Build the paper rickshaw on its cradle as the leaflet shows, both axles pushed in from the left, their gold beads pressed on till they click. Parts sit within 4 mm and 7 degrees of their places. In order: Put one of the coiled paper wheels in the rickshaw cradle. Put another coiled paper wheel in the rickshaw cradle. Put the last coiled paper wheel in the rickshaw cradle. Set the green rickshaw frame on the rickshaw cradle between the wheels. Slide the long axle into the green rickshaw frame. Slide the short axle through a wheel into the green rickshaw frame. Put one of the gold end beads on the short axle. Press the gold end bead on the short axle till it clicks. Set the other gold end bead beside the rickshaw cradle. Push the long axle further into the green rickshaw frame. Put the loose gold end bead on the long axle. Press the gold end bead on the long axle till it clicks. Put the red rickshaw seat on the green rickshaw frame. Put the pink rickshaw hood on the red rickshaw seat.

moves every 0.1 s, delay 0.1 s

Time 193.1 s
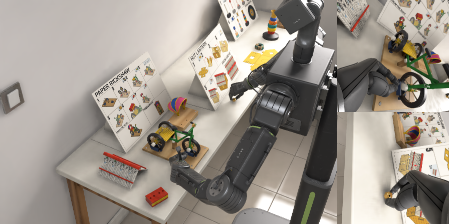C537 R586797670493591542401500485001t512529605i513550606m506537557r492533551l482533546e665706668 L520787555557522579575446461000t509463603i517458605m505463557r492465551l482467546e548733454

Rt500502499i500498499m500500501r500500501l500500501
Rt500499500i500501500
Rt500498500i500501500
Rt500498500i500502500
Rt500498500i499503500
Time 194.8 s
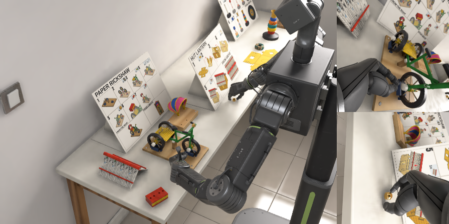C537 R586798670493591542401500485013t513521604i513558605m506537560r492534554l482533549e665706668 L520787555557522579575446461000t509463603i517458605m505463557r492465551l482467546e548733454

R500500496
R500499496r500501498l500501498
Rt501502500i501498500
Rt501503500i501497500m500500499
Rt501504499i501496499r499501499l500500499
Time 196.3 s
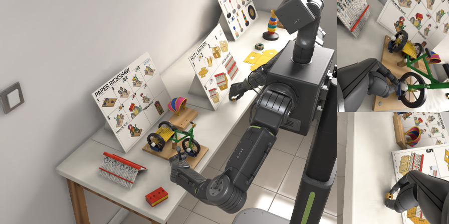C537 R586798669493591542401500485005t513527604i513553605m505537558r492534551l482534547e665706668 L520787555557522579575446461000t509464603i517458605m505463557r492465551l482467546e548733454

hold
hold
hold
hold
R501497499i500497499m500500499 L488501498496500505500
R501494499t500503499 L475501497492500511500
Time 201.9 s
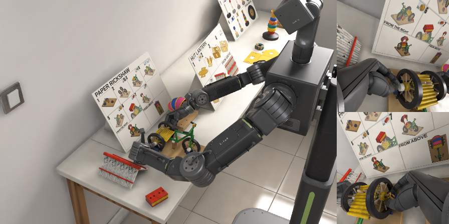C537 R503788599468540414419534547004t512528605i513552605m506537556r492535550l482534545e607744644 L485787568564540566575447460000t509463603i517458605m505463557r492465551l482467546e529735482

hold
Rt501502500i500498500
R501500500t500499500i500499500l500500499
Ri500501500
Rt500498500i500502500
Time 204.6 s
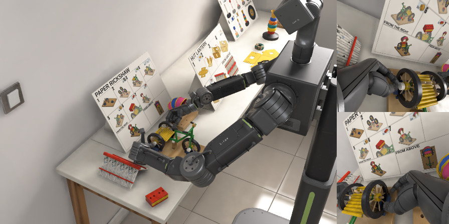C537 R506787604463544418417524551013t513521605i513557605m506537562r492534555l482533551e612745646 L485787568564540566575447460000t509463603i517458605m505463557r492465551l482467546e529735482

Rt500506500i500496500
Rt500505500i500496500
Rt500505500i500496500
Rt500505500i500495500
Rt500506500i500495500
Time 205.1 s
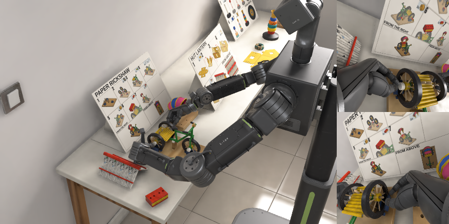C537 R506787604463544418417524551002t513530605i513551605m506537562r492534555l482533551e612745646 L485787568564540566575447460000t509463603i517458605m505463557r492465551l482467546e529735482

Rt500506500i501495500
Ri501495500
Ri501495500
R501499499t501506498i501495498l500500499
R500499498t501510496i501491496m500500498r499501498l500500498
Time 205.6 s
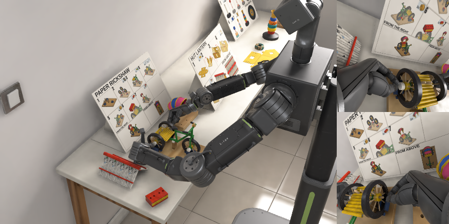C537 R506787604463544418417524551000t513535605i514545606m506537562r492534555l482533551e612745646 L485787568564540566575447460000t509463603i517458605m505463557r492465551l482467546e529735482

R500499497t500504499i500497499 L502499501
R499499496r500500499
R499500495t500503499i500499500m500499500 L503500502
R499500495m500500501r500500501l501500501 L503500504
R499500495t501504498r500500501 L504500505t502496500i500503499
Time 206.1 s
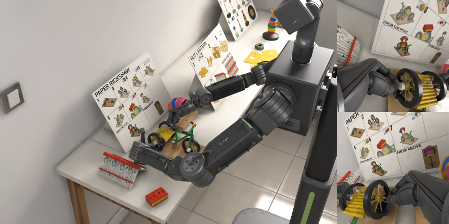C537 R505787602463544418417524551000t512534605i514543606m506537560r492534554l482533549e612746645 L486787569563540566575447461000t509463603i517458605m505463557r492465551l482467546e529735482

R499500496t501505498 L505500505
R499500496t501507498i501496498l500500499 L505500505i499503499
R499499496t502511497i502493497m500500498r500500498 L506500506501500500500t503492498i500507497
R499499497t503512497i502491496m500500497l500500498 Lt504490497i500510496m500500498r500500498l500499499
Rt503509498i501491497r500500498l500500498 L506500506t504488496i499511495l500499498
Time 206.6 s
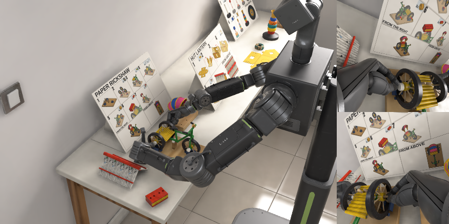C537 R504788600463545418417524551000t510538604i515544605m506537560r492534554l482533549e611746644 L486787570563540567575447461000t509461603i518459605m505463557r492465551l482467546e529736482

Rt504507499i500494498m500500497r500500498 Lt504491497i498509496m500500498r500500498
Rt504505498i500493498r500500498l500500498 L507499504t503497500i497503499m500500498r500499498
R505498503t504499500i500498500m500500499r500501499l500501499 L505499500i498503499m500500499r500499499
R506497506m500499502r500500501l500500501 L504498498r500500501
R507497508t504504498i501494498r500500502 L502499496t505495499i499505498m500501500l500500501
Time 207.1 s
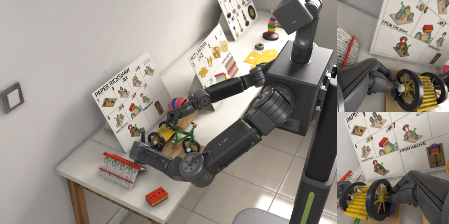C537 R504787600463545418417524551000t509537605i514544606m506537557r492534551l482533546e611746644 L485787570563539567575447460000t508458603i517461604m505462556r492465548l482466544e529736482

R506498507t503506498 L500499495
R504499505 L498499493t506498500i500503499m500501500
R503499503t503502500i500501500m500500501r500500501l500500501 L497499492t505503501i500496501m500501501r500500501
Rm500500502r500500502 L495499490t505505500m500501503r500501503l501501502
Rl500500502 L495499490t504504500m500501504r500501504l501501503
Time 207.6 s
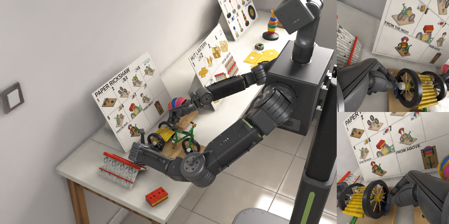C537 R506787603463544418417524551000t510534605i515542605m506536560r492534553l482533548e613745646 L485787567563539566575447460000t507460604i515461604m505463556r492465550l482466545e529736481

Rt502503499m500500502 L497499493m500500504l500501504
Li500496502m500500503r500500502
Rr500500501 Lt504501501i501496502
hold
Lt504499500i501499500m500500499l501500499
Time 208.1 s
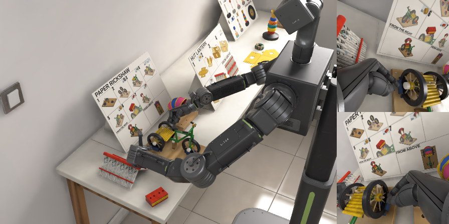C537 R506787603463544418417524551000t510534605i515542605m506536562r492534555l482533550e613745646 L483787565563539567575447460000t507461602i516461604m505463561r492466554l482467549e529735481

Lt503502501i500497501m500500499
Lm500501500l501500500
Rt502500500i499503501 Lm500500501l500500501
Rt502493500i499510501
R501500499t502487499i498518501
Rt501487500i498516500 Lt503502500
Ri499510498 Li501497501
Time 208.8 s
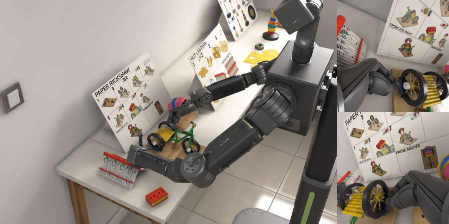C537 R506787603463544418417524551006t512526605i513553607m506536562r492534556l482533550e612745646 L483787565563539567575447460000t508461603i516461604m505463562r492466554l482467550e529735481

R501499500t500496500 Li501498501
Lt502500500i501499500m500500499l500500499
R501499499 Lt502499500m500500498r500500499
R500499498 Li500499500m500500497r500500498l500500498
R499499496 Lt502499500l500500498
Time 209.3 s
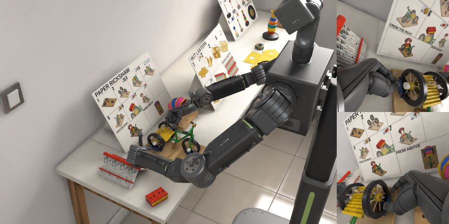C537 R506787603463544418417524551015t512520605i513559605m506536562r492534556l482533550e612745646 L483787565563539567575447460000t508461602i517462604m505463561r492466554l482467549e529735481

R498499495 Li500499501m500500498r500500498
R498499494 Ll500500498
R498499494 Lm500500499r499499499
R498499495
R499499496
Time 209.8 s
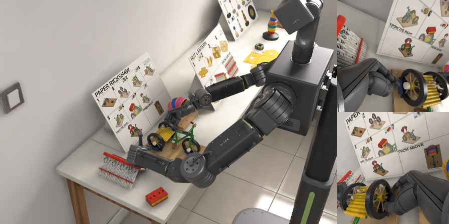C537 R505787601463545418417524551016t512520605i513560605m506536562r492534556l482533550e611746644 L483787565563539567575447460000t508460602i517461604m505463558r492466551l482467546e529735481

Lt502500500
hold
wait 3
Li501499500
hold
Rt500506500i500497500
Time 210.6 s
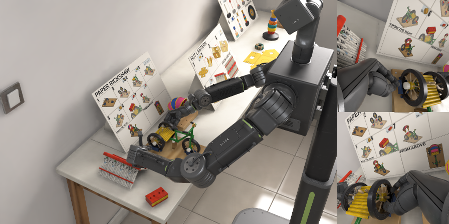C537 R504787600463544418417524551016t512520605i513560605m506536562r492534556l482533550e611747643 L483787565563539567575447460000t508461602i518461604m505463558r491465551l482467546e529735481

Rt500507500i500496500
Ri500496500
Rt500505500i500496500
Rt500505500i500496500
Rt500505500i500496500
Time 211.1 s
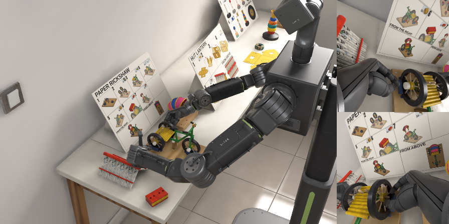C537 R504787600463544418417524551007t513527605i513555605m506536562r492534556l482533550e611747643 L483787565563539567575447460000t508460601i518461604m505463558r491465551l482467546e529735481

Rt500505500i500496500
Rt500505500i500496500
Rt500506500i501495500 Li499500500
Ri501495500
Rt500501499i500495500
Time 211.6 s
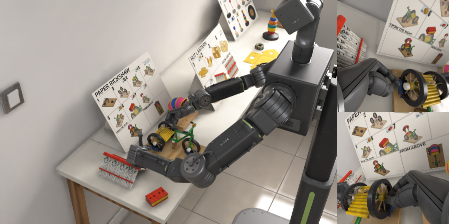C537 R504787600463544418417524551000t512533605i513549605m506536562r492534556l482533550e611747643 L483787565563539567575447460000t508460601i518461604m505463558r491465551l482467546e529735481

Ri500496500
Rt501508497i501496498
Rt501512497i501492497m500500498r500500498l501500498
Rt502515495i502490495m500500497
Rr500500497
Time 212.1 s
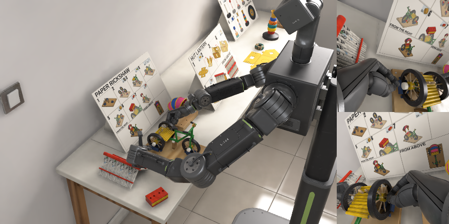C537 R504787600463544418417524551000t513537604i514545605m506537562r492534555l482533550e611747643 L483787565563539567575447460000t508461601i517461604m505463558r491465551l482467546e529735481

Rm500500497l501500498
R502499501m500500497r500500498
R502499502r500500498l500500498
R503499503t501505498i501494498m500500497r500500498l500500498
Rt500502499i500497499r500500498
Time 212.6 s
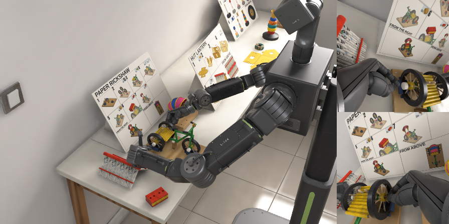C537 R504787600463544418417524551000t512539604i514546605m506537557r492534552l483533546e611747643 L483787565563539567575447460000t508461601i517461604m505463558r491465551l482467546e529735481

R502499501i500498499r499501498l500501499
Rm500500501r499501499 Li501499500
Rr500501500l500501501
Rt501503499i501497499l500500501 Li501499501
Rr500500501
R501499499m500500501
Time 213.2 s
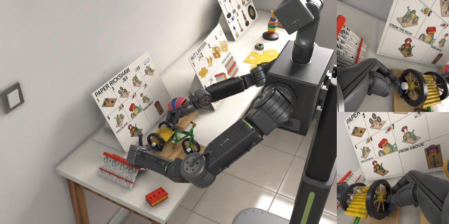C537 R504787601463544418417524551000t512538604i514547605m506537556r492535550l482534545e611746644 L483787565563539567575447460000t508460601i518461604m505463558r491465551l482467546e529735481

R500499498
R499499497
hold
Li499500500
hold
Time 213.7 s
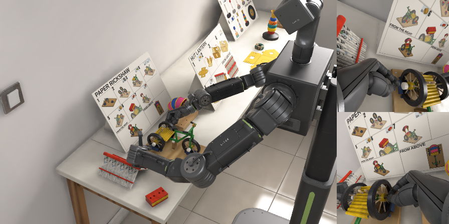C537 R504787600463544418417524551000t512538604i514547605m506537557r492534551l482534546e611747643 L483787565563539567575447460000t508460601i518461605m505463558r491465551l482467546e529735481

hold
Rt500502499i500497499
Rt500496500i499502500m500500502r500500502l500500501
Rt500487501i499508501m500500504r500500503l500500502
Rt500483500i499512500m499500504r500500503l500500503
Rt500486500i499510500l500500501
Rm500500502r500500502l500500501
Rt500497500m500500501l500500501
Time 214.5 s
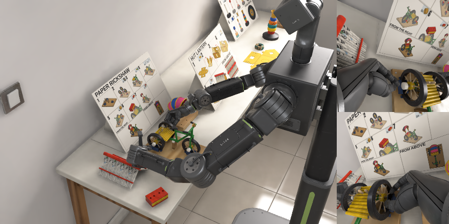C537 R504787600463544418417524551013t512522604i513558605m505537561r492534554l482534548e611747643 L483787565563539567575447460000t508461601i517461605m505463558r491465551l482467546e529735481

hold
L502499501
R503499501 L504499505
R504499504t500501500 L506499508
R505499506e501495507 L506499509
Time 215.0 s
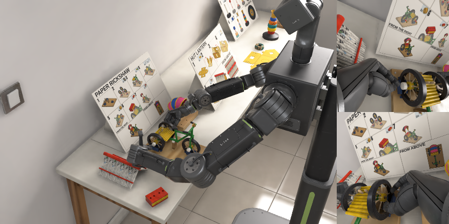C537 R504787600463544418417524551015t512520604i513559605m505537562r492534555l481534549e611747643 L484787566563539567575447460000t508461601i517461605m505463558r491465551l482467546e529735481

R506499507e501494508 L505499507
R506499507 L504499505
R505500507 L503499503
hold
Li501500500
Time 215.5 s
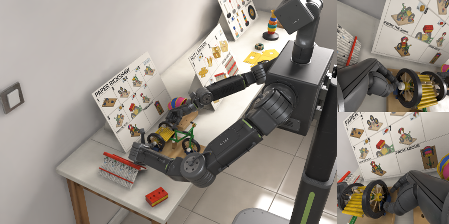C537 R506787604463544418417524551014t512521604i513559605m505537562r492534555l481534549e612745646 L485787568563539567575447460000t508461601i517461605m505463558r491465551l482467546e529736482

hold
hold
Li500499500
Lt502501500
Rt500503500i500497500l501499501 Lt502501501l501500501
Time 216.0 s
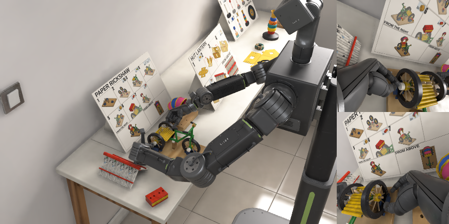C537 R506787604463544418417524551014t512521604i513559605m505537562r492534555l481534549e612744647 L485787568563539567575447460000t508461602i518462604m505463558r491465551l482467546e529736482

Rt500504500i500496500 Li500498501m500500501
Lt502499500i500498501
Rt500503500i500496500 Lt502500500i500497501
Rt500503500i500496500 Lr500501501
Rt500503500i500496500 Lt502500500i500499500
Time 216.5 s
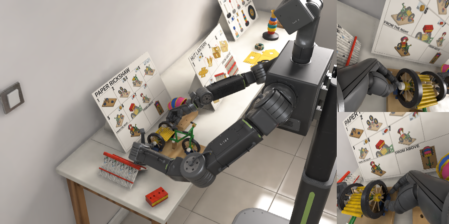C537 R506787604463544418417524551008t512525604i513555605m505537562r492534555l482533550e612744647 L485787568563539567575447460000t508461602i518461605m505463559r491465552l482467547e529736482

Rt500503500i500496500
Rt500503500i500496500
Rt500503500i501496500
Rt500504500i501495500
Ri501495500
